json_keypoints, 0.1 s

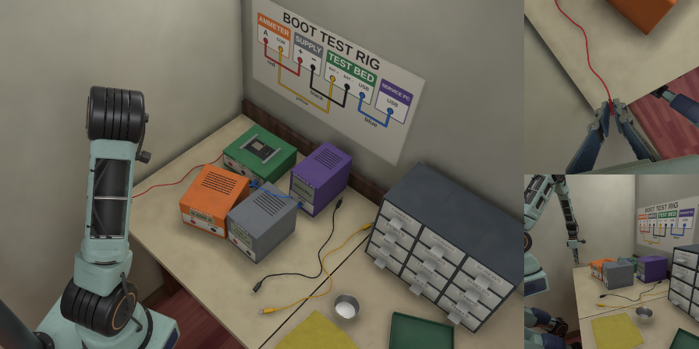R 393 240 827, 5 7 -100, -63 -78 -9, 11. Base. Camera -216 -428 1902, 60 24 -76, 38 -92 1
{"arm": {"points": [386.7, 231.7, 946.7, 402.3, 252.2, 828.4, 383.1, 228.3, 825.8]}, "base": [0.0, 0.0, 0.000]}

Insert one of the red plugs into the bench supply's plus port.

{"arm": {"points": [372.5, 226.6, 946.8, 386.8, 239.5, 827.9, 371.7, 226.0, 826.3]}}
